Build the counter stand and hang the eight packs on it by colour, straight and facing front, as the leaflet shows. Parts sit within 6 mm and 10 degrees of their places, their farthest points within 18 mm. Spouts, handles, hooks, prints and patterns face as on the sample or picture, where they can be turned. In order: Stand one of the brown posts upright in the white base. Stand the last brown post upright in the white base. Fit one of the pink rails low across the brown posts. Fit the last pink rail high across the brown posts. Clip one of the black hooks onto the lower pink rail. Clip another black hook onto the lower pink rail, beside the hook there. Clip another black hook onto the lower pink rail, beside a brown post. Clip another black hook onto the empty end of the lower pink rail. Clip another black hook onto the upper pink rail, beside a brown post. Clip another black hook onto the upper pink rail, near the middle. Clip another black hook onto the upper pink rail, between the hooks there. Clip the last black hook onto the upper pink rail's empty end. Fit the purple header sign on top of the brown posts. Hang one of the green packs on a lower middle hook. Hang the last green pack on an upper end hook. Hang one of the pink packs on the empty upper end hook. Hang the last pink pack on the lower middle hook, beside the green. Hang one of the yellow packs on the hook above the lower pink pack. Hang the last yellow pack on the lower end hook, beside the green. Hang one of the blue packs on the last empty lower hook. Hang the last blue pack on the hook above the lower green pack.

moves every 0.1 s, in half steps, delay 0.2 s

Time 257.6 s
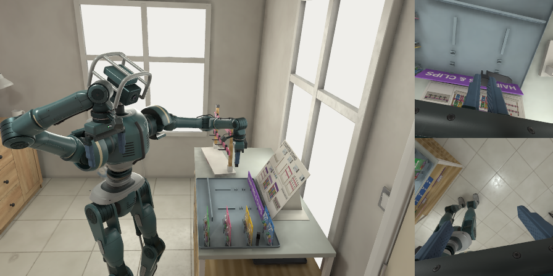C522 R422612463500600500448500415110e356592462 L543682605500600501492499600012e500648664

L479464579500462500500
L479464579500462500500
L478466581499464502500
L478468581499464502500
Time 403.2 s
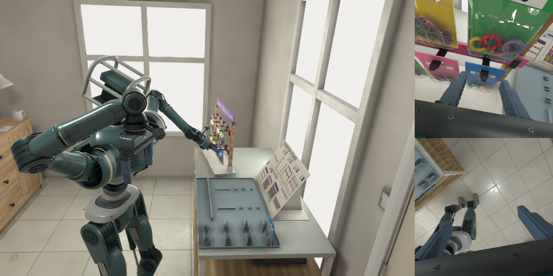C522 R451612442500600500468500405110e387592426 L520700673579558519523502403060e422618673

L496502423500502500500
L519506405500504500500
L534510398
L538512395500502500500
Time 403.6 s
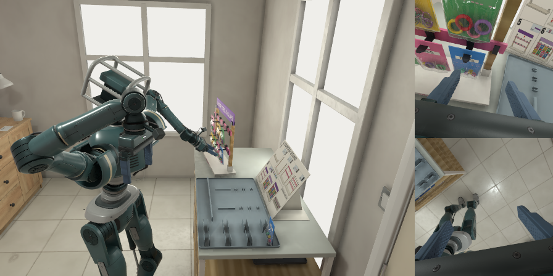C522 R451612442500600500468500405110e387592426 L518699658580558518521502402078e424619674

L540510395500504500500
L542510396
L539510394499504497500
L536508394499504497500
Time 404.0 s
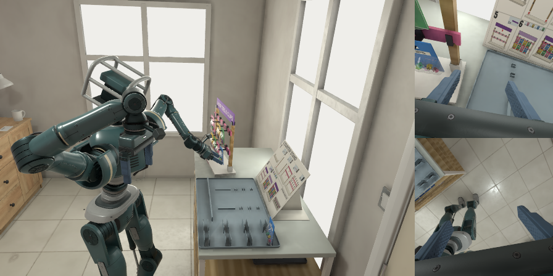C522 R451612442500600500468500405110e387592426 L527702635580558517519502402078e443629675

L533504395500504500500
L533502392500504500500
L531504391e600554446
L529504390500504500500e597546437
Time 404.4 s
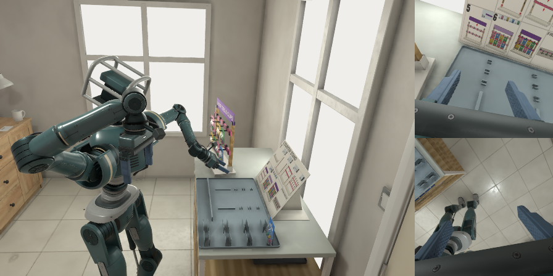C522 R451612442500600500468500405110e387592426 L534703613581557514516502401078e464641668

L531504391e592540429
L531506394500504500500
L535506392
L535506392498504499500
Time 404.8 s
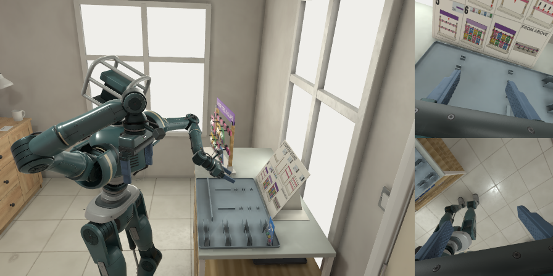C522 R451612442500600500468500405110e387592426 L541704590581557513514502401078e483651653

L535506392499504497500
L534506393501504498500
L534506393500504500500
L536506394
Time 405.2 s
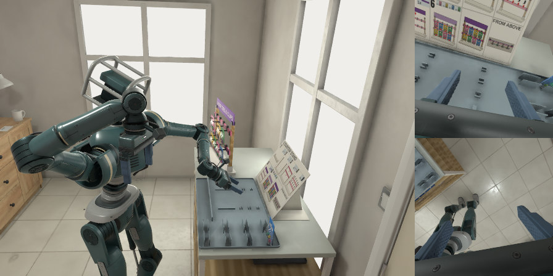C522 R451612442500600500468500405110e387592426 L548705566582556511512502401078e496658633

L534508393498504499500
L534508393
L533506395500504500500
L531504401500504500500
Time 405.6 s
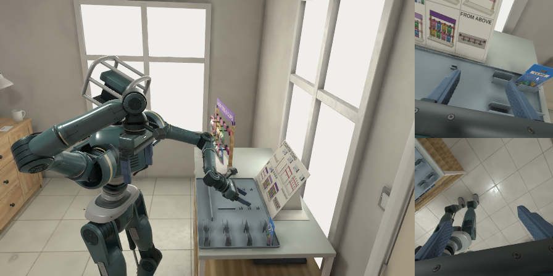C522 R451612442500600500468500405110e387592426 L556707544583556509510502400078e502662612

L531506405
L530506414499504497500
L525504425
L521504439500504500500
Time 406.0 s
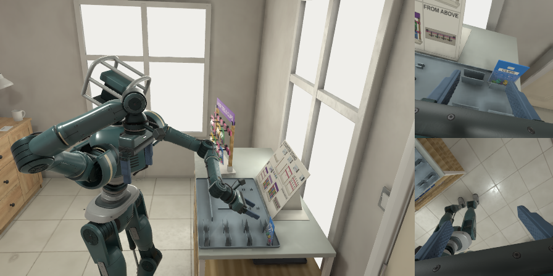C522 R451612442500600500468500405110e387592426 L563708524583555508508502400078e503663591

L516502458
L509502475
L503500488
hold
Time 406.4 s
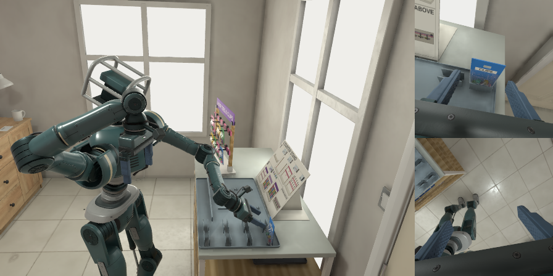C522 R451612442500600500468500405110e387592426 L566709514583555506506502400078e501663581

L502500501
hold
hold
L504502501
L509506501
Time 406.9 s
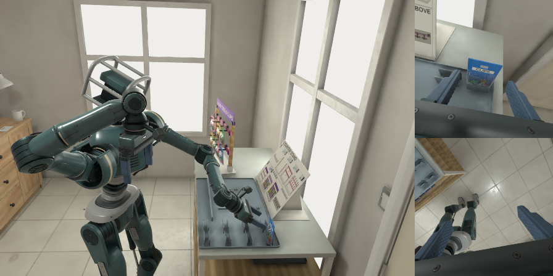C522 R451612442500600500468500405110e387592426 L566709513583555506506502400078e501663580

L519512500499502502500
L528518501501502503500
L534520503501500503500
L532522502
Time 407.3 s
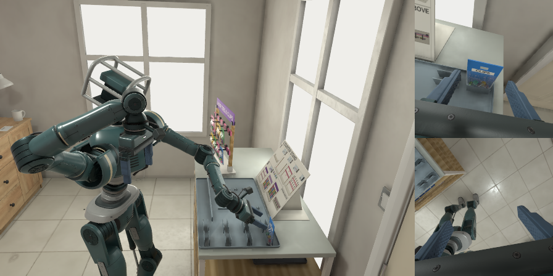C522 R451612442500600500468500405110e387592426 L569711513583556506505502400078e500663579

L528518501
L521514502
L513508502
L507504500
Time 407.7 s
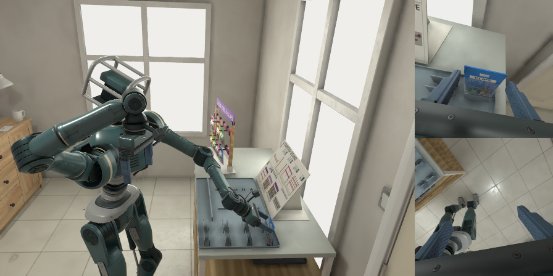C522 R451612442500600500468500405110e387592426 L576715514582556506506502400078e499664576

L503502499
hold
hold
L500500500500500500496
